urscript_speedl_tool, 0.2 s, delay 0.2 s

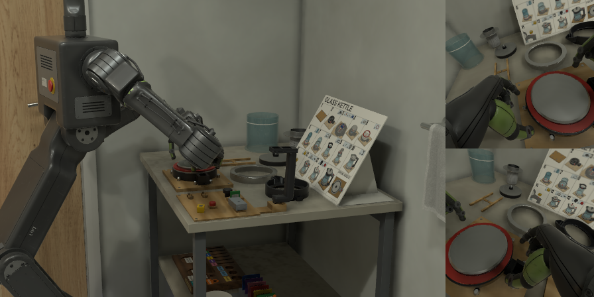R -54 566 2031, -18 91 37, 90 0 44, 47, tips 16 5 124, 15 90 125, 6 43 74, -10 41 66, -22 39 59. L -132 564 2186, 13 95 -30, -91 0 -42, 47, tips 15 -4 124, 15 -89 126, 6 -44 74, -9 -40 65, -21 -39 59. Base. Camera 623, 0 24 97, 100 0 0

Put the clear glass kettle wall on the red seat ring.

speedl(in_tool([0.000, 0.010, -0.074, 0.01, -0.07, -0.09]), a=5) # right
rq_move(131) # right
set_thumb([0.000, 0.000, 0.000]) # right
set_index([0.000, 0.000, 0.000]) # right
set_middle([0.000, 0.000, 0.000]) # right
set_ring([0.000, 0.000, 0.000]) # right
set_little([0.000, 0.000, 0.000]) # right
speedl(in_tool([0.015, 0.005, -0.062, 0.00, 0.00, 0.00]), a=5) # left
rq_move(129) # left
set_thumb([0.000, 0.000, 0.000]) # left
set_index([0.000, 0.000, 0.000]) # left
set_middle([0.000, 0.000, 0.000]) # left
set_ring([0.000, 0.000, 0.000]) # left
set_little([0.000, 0.000, 0.000]) # left
set_base([0.000, 0.000, 0.00])
